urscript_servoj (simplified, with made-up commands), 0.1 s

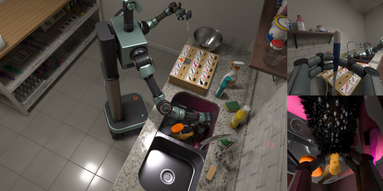R joints 11 51 59 46 -95 62, 357 -628 751, -25 2 -97, 7 -100 -4, 21, tips 0 -20 144, 12 21 146, -12 15 147. L joints 38 19 83 118 -83 18, 578 132 1205, 5 -97 23, -97 -10 -21, 7, tips 0 14 129, 12 -10 130, -12 -9 130. Torso joints 687. Base. Camera -247 -1060 2193, 21 51 -84, 94 -33 4
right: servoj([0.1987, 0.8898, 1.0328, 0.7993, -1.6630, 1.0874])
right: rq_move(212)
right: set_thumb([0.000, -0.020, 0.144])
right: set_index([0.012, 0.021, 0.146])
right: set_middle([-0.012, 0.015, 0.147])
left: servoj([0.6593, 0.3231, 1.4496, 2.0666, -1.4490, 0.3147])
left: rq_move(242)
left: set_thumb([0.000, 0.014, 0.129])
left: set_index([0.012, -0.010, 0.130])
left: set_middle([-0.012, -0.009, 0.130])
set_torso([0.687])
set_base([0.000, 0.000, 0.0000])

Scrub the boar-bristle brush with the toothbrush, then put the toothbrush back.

right: servoj([0.1724, 0.9336, 1.0995, 0.8518, -1.6982, 1.1225])
right: rq_move(242)
right: set_thumb([0.000, 0.009, 0.130])
right: set_index([0.012, -0.002, 0.137])
right: set_middle([-0.012, -0.011, 0.135])
left: servoj([0.6699, 0.3061, 1.4697, 2.0056, -1.4496, 0.3308])
left: rq_move(255)
left: set_thumb([0.000, -0.001, 0.117])
left: set_index([0.012, 0.000, 0.126])
left: set_middle([-0.012, 0.001, 0.125])
